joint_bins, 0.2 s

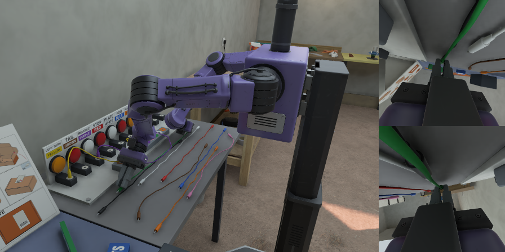R joints 84 19 51 86 -65 -128 36, 457 -263 28, 0 -82 -57, 100 -5 6, 9. L joints 90 24 48 88 -73 -112 19, 489 287 33, 3 74 -68, -100 -1 -4, 10. Torso joints 804. Base. Camera -29 1000 634, 33 -86 -40, -93 -37 4

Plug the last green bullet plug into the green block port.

146 157 132 173 125 138 145 0 148 148 132 173 133 134 157 0 129 128 128 128
